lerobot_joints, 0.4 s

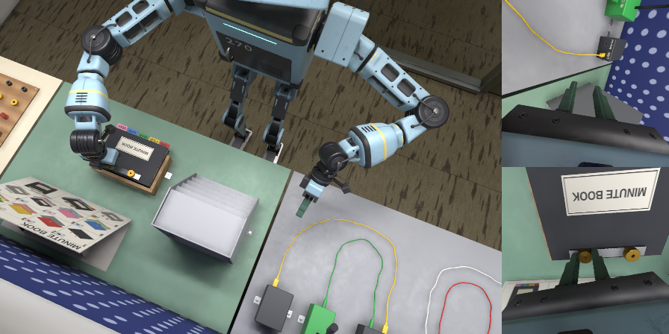R joints 93 35 -84 61 -99 84 -166, 603 -316 100, 1 0 -100, -20 98 0, 24. L joints 59 76 -57 126 37 -53 -35, 495 347 165, 73 -8 -68, 68 -8 73, 30. Torso joints 483. Base. Camera 793 277 1324, -30 -11 -95, -41 91 2
{"right_j1.pos": 92.8, "right_j2.pos": 35.4, "right_j3.pos": -83.7, "right_j4.pos": 61.2, "right_j5.pos": -98.9, "right_j6.pos": 83.7, "right_j7.pos": -166.0, "right_grip.pos": 22, "left_j1.pos": 58.5, "left_j2.pos": 75.9, "left_j3.pos": -57.0, "left_j4.pos": 125.8, "left_j5.pos": 36.9, "left_j6.pos": -52.7, "left_j7.pos": -35.1, "left_grip.pos": 28, "t1.pos": 483.3, "forward.pos": 0.0, "left.pos": 0.0, "turn_left.pos": 0.0}

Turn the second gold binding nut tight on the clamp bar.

{"right_j1.pos": 91.8, "right_j2.pos": 35.6, "right_j3.pos": -81.7, "right_j4.pos": 61.6, "right_j5.pos": -100.3, "right_j6.pos": 84.3, "right_j7.pos": -120.2, "right_grip.pos": 0, "left_j1.pos": 58.5, "left_j2.pos": 75.9, "left_j3.pos": -57.0, "left_j4.pos": 125.8, "left_j5.pos": 36.9, "left_j6.pos": -52.7, "left_j7.pos": -35.1, "left_grip.pos": 28, "t1.pos": 483.4, "forward.pos": 0.0, "left.pos": 0.1, "turn_left.pos": 0.0}
